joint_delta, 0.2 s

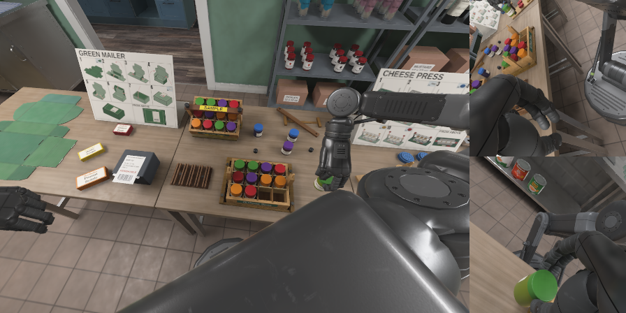R joints 61 99 -82 125 113 -92 -126, 143 -391 980, -2 1 -100, -86 50 2, 34, tips 15 22 124, 24 71 125, 6 71 125, -10 41 57, -22 41 52. L joints 115 75 -122 105 -48 77 91, 332 319 1048, 0 0 -100, 33 94 0, 10, tips 15 -34 125, 24 -60 125, 6 -59 125, -10 -40 66, -21 -39 59. Torso joints 378. Base. Head -27 56. Camera 53 -33 1458, 50 -25 -83, -45 -89 0

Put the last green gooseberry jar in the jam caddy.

R510374534529492460579485t501517497i499492498m500492498r500500500l500500500 L500500500500500500499499t500499500m500500500l500500500 B500500500
